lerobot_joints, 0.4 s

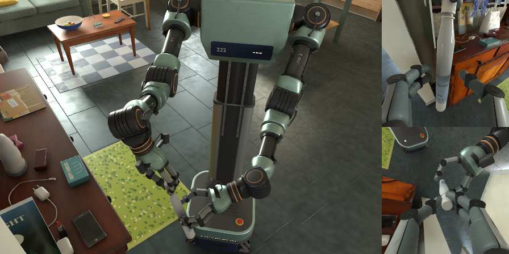R joints 63 2 47 -156 108 117, 687 -162 1203, 1 38 -92, 35 86 36, 5, tips 0 -13 145, 12 9 147, -12 10 146. L joints 45 -15 35 60 -58 -3, 686 -119 1094, 30 -88 -37, -95 -29 -9, 52, tips 0 35 145, 12 -34 146, -12 -34 146. Torso joints 912. Camera 1213 -17 1889, -75 -12 -65, -16 99 1
{"right_j1.pos": 63.1, "right_j2.pos": 1.6, "right_j3.pos": 47.0, "right_j4.pos": -155.6, "right_j5.pos": 107.9, "right_j6.pos": 117.4, "right_grip.pos": 4, "right_thumb_x.pos": 0.0, "right_thumb_y.pos": -13.0, "right_thumb_z.pos": 145.2, "right_index_x.pos": 11.5, "right_index_y.pos": 8.7, "right_index_z.pos": 147.2, "right_middle_x.pos": -11.5, "right_middle_y.pos": 10.3, "right_middle_z.pos": 146.1, "left_j1.pos": 44.9, "left_j2.pos": -14.8, "left_j3.pos": 34.8, "left_j4.pos": 59.7, "left_j5.pos": -57.6, "left_j6.pos": -3.4, "left_grip.pos": 41, "left_thumb_x.pos": 0.0, "left_thumb_y.pos": 35.0, "left_thumb_z.pos": 145.4, "left_index_x.pos": 11.5, "left_index_y.pos": -33.8, "left_index_z.pos": 146.3, "left_middle_x.pos": -11.5, "left_middle_y.pos": -33.9, "left_middle_z.pos": 146.3, "t1.pos": 911.8}

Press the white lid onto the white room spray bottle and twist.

{"right_j1.pos": 63.3, "right_j2.pos": 1.5, "right_j3.pos": 46.9, "right_j4.pos": -155.3, "right_j5.pos": 107.9, "right_j6.pos": 88.4, "right_grip.pos": 0, "right_thumb_x.pos": 0.0, "right_thumb_y.pos": 12.6, "right_thumb_z.pos": 131.1, "right_index_x.pos": 11.5, "right_index_y.pos": -12.4, "right_index_z.pos": 136.2, "right_middle_x.pos": -11.5, "right_middle_y.pos": -12.1, "right_middle_z.pos": 134.6, "left_j1.pos": 44.9, "left_j2.pos": -14.8, "left_j3.pos": 34.9, "left_j4.pos": 59.6, "left_j5.pos": -57.6, "left_j6.pos": -3.3, "left_grip.pos": 41, "left_thumb_x.pos": 0.0, "left_thumb_y.pos": 35.2, "left_thumb_z.pos": 145.4, "left_index_x.pos": 11.5, "left_index_y.pos": -34.4, "left_index_z.pos": 146.4, "left_middle_x.pos": -11.5, "left_middle_y.pos": -34.2, "left_middle_z.pos": 146.3, "t1.pos": 911.8}
